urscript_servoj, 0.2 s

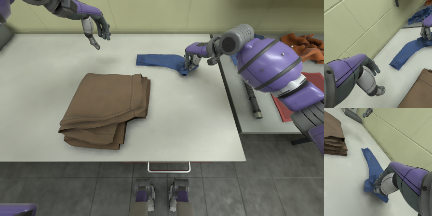R joints 75 39 -48 93 59 -57 -3, 592 -121 839, 8 7 -99, 75 65 11, 0, tips 15 39 125, 21 52 126, 4 55 125, -13 47 122. L joints 129 57 -103 100 78 -51 28, 592 219 963, 0 0 -100, -94 34 0, 43, tips 15 -18 124, 21 -76 125, 4 -76 125, -13 -76 121. Torso joints 391. Base. Head 0 62. Camera 163 0 1251, 47 0 -88, 0 -100 0
servoj([1.3043, 0.6841, -0.8412, 1.6271, 1.0360, -0.9957, -0.0497]) # right
rq_move(255) # right
set_thumb([0.015, 0.039, 0.125]) # right
set_index([0.021, 0.052, 0.126]) # right
set_middle([0.004, 0.055, 0.125]) # right
set_ring([-0.013, 0.047, 0.122]) # right
servoj([2.2575, 0.9945, -1.7902, 1.7400, 1.3574, -0.8942, 0.4942]) # left
rq_move(142) # left
set_thumb([0.015, -0.018, 0.124]) # left
set_index([0.021, -0.076, 0.125]) # left
set_middle([0.004, -0.076, 0.125]) # left
set_ring([-0.013, -0.076, 0.121]) # left
set_torso([0.391])
set_base([0.000, 0.000, 0.0000])
set_head([0.0015, 1.0832])

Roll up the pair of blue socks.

servoj([1.2838, 0.7084, -0.8341, 1.6692, 1.0163, -0.9965, -0.0116]) # right
set_thumb([0.021, 0.082, 0.101]) # right
set_index([0.018, 0.026, 0.112]) # right
set_middle([0.005, 0.043, 0.119]) # right
servoj([2.2581, 0.9949, -1.7902, 1.7420, 1.3562, -0.8950, 0.4960]) # left
rq_move(141) # left
